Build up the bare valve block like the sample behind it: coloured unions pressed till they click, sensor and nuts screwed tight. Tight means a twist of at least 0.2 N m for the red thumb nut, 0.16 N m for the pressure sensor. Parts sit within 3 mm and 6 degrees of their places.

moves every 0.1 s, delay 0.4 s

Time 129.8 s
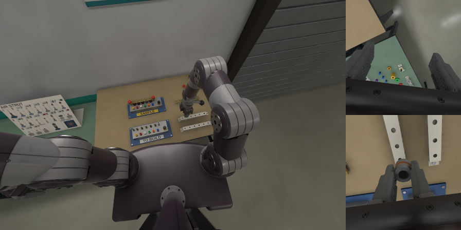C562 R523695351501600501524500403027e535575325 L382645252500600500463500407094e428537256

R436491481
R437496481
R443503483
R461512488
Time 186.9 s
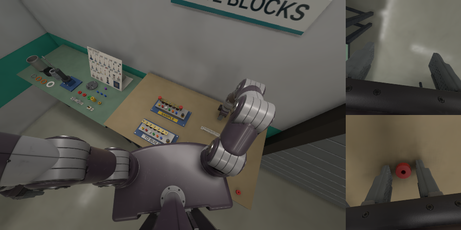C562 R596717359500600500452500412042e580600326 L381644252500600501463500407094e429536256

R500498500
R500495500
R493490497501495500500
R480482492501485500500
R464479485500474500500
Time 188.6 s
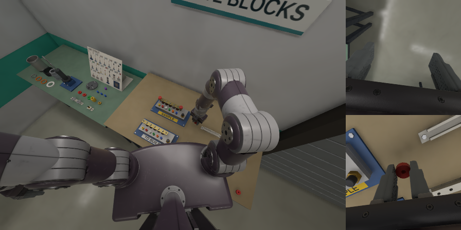C562 R541699338501600501577500436024e544576314 L381644252500600500463500407094e429536256

R443490478499458501500e472498480
R453495482498465501500e477503485 Le502501500
R469503488498477501500
R482506494499487502500
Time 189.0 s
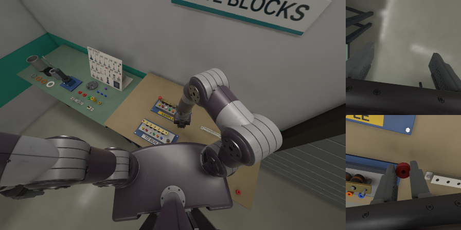C562 R515693328501600501600499498024e528571306 L382644252500600500463500407094e429536256

hold
R499500500500499501500
hold
hold
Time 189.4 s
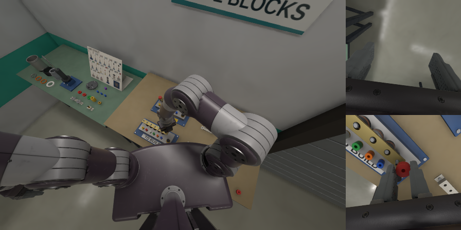C562 R495690320501600500588499548024e517571299 L382643252500600501463500407094e430536257

R501500500
hold
R501499500
hold
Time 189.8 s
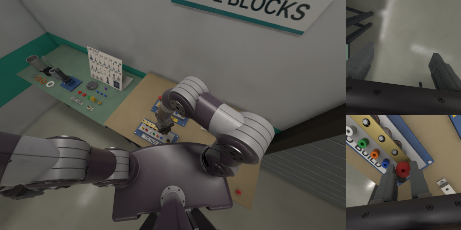C562 R493691319500600500586500552024e516572299 L382643252500600501463500407094e429536257

R501501500
R501504500
R501505500
R501505500
R501507500
R501500500
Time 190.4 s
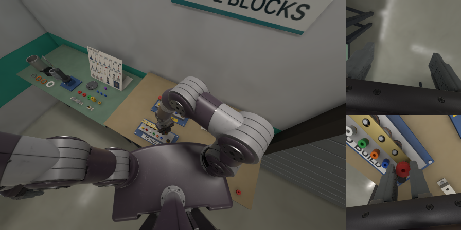C562 R493692319500600500586500552024e516572299 L382643252500600501463501407094e429536257

R500498500
hold
hold
hold
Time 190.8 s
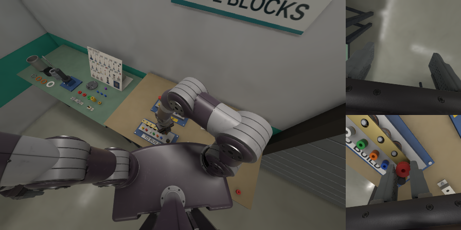C562 R493693319500600500586500552024e515573300 L382643252500600501463501407094e429536257

hold
R500496499
R500493498
R501495498
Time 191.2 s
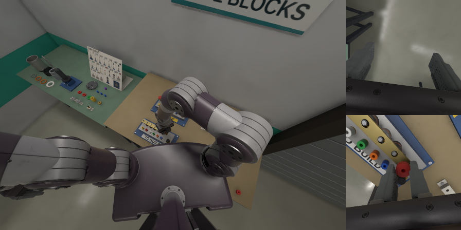C562 R493693319500600500586500552024e516572300 L382643252500600501463500407094e429536256

hold
hold
hold
hold
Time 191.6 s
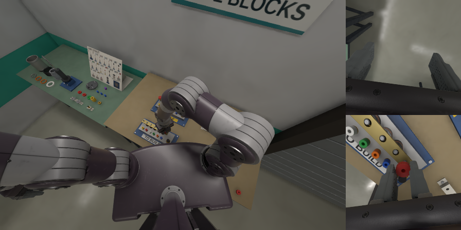C562 R493691319500600500586500552024e516571299 L382643252500600501463501407094e429536256

R501501500
R502503499
R502504499
R502505500
R501505500
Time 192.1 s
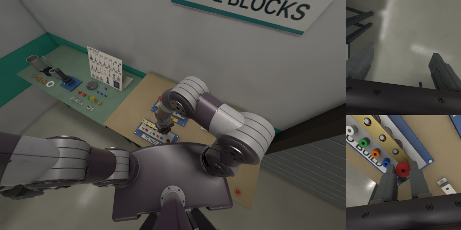C562 R493691319500600500586500552024e516571299 L382643252500600501463501407094e430536257

R501500500
hold
R501500501
hold
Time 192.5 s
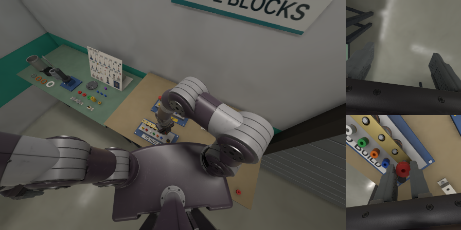C562 R493692319500600500586500552024e516572300 L382643252500600501463501407094e429536257

hold
hold
R502499500
R502498500
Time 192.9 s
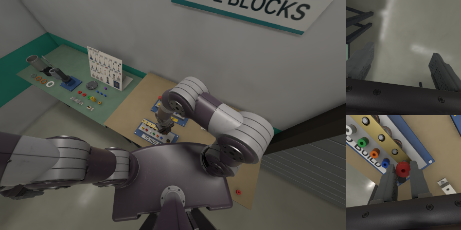C562 R493692319500600500586500552024e516572299 L382643252500600501463501407094e430536257

hold
hold
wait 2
R501498501
R501499502
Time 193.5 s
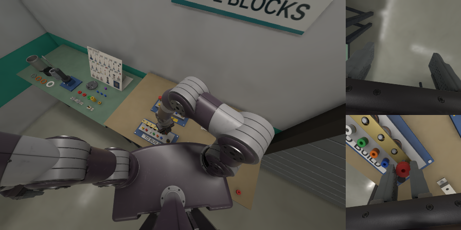C562 R493692319500600500586500552024e516572299 L382643252500600501463501407094e430536257

R501502501
R501505500
R500506500501500500500
R500506500
R501505500
R501505500
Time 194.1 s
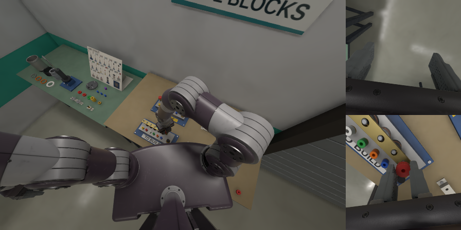C562 R493692319500600500586500552024e516572299 L382643252500600501463501407094e429536257

R501504500
hold
hold
R501501499500524500500
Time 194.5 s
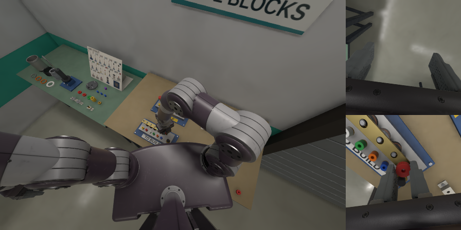C562 R493694319500600501586500552024e515574300 L382643252500600501463501407094e430536257

R501501499500549500500
R501501499500557500500
R502501499500557500500
R502501499500558500500
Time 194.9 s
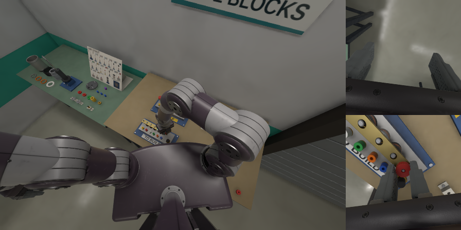C562 R493695319500600501586500552024e515575300 L382643252500600501463501407094e429536257

R502501499500558500500
R502500498500558500500
R502500498499558500500
R502500498499558500500
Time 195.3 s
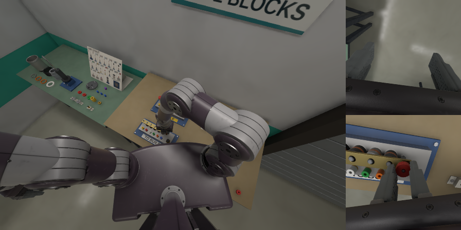C562 R493695319500600500597500474024e515574301 L382643252500600501463501407094e429536256

R502500498500558500500e501501499
R502500498500557500500
R502500498499557500500
R501500497499557500500
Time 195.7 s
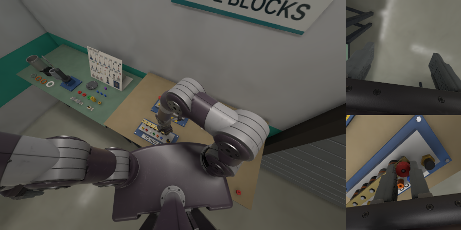C562 R493695319500600500541500409024e515574301 L382643252500600500463500407094e430536256

R501500497500558500500
R501500497499558500500
R501500497499558500500e501502498 Le499499500
R501500497500558500500
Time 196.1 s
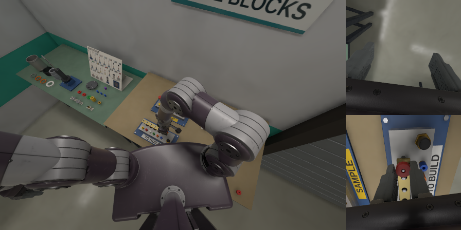C562 R493695319500600500456500410024e515574300 L382643252500600500463500407094e430536256

R501500498500558501500
R500500498499557501500
R500500498499558500500
R500500498500558500500
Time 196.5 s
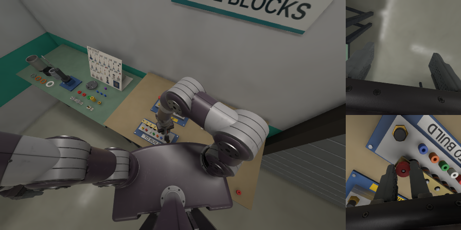C562 R493695319500600500403500478024e515574300 L382643252500600500463500407094e430536256

R500500498500558501500
R500500498500557501500
R500500499500557501500
R500499499500558501500e502501498 Le500499500
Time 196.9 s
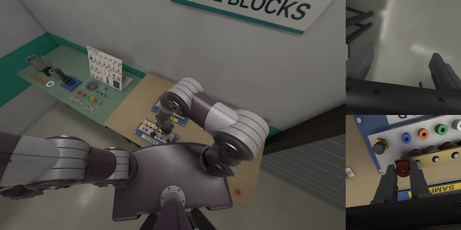C562 R493695319500600500421500561024e514574301 L382643252500600501463500407094e429536256

R500499499500554500500
R500499499500533500500
R500499499500511500500
hold
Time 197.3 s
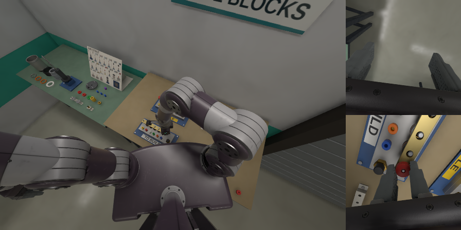C562 R493695319500600500497500600024e514574301 L382643252500600500463500407094e429536256

hold
R501499499
hold
hold
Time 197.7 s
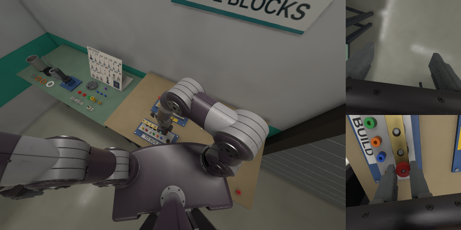C562 R493695319500600500547500588024e514574301 L382643252500600501463500407094e429536256

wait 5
R501499499500496500510
R501499499500477500509
R500499499500456501500
R500500499500448501500
R501500500500446500500
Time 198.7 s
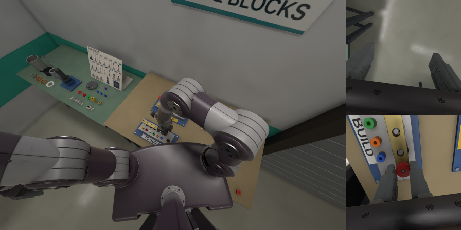C562 R493695319500600500547500588024e514574301 L382643252500600501463500407094e430536256

R501500500500447500500
R501500499500447500500
R501500499500446500500
R501500500500446500500
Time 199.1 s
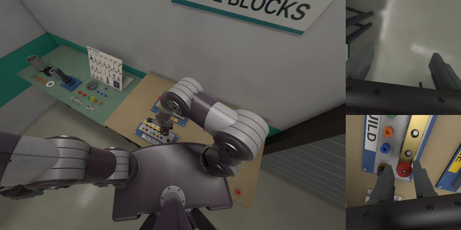C562 R493695319500600500503500600033e514574301 L382643252500600501463501407094e430536257

R502500500500446500500
R502500500500446500500e502502499
R501500500500446500500
R501499500500447500500
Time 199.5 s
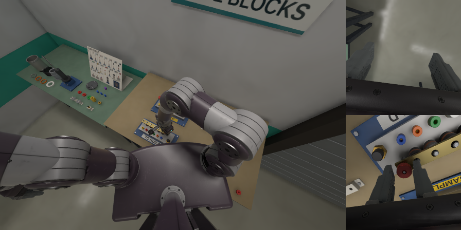C562 R493696319500600500429500570033e514574301 L382643252500600501463501407094e430536257

R501499500500446500500
R501500500500446500500
R501500500500447500500
R501500500500447499500
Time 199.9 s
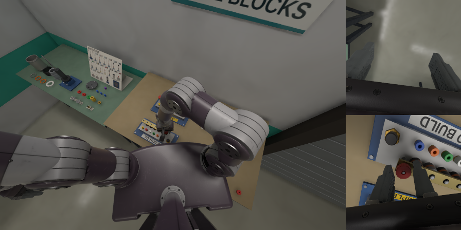C562 R493695319500600500401500485033e514574301 L382642252500600501463501407094e430536257

R502500500500447499500
R501500500500446500500e502502498 Le500499500
R501500500500447500500
R501500500500447500500
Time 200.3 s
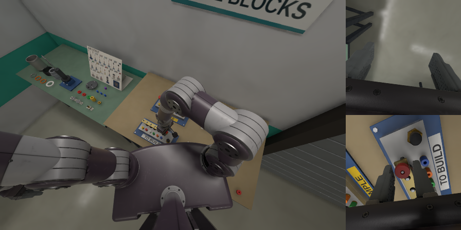C562 R493695319500600500445500417033e514574301 L382642252500600501463501407094e430536257

R501500500500446500500
R501500501500446500500
R501500500500447500500
R501499500500446500500
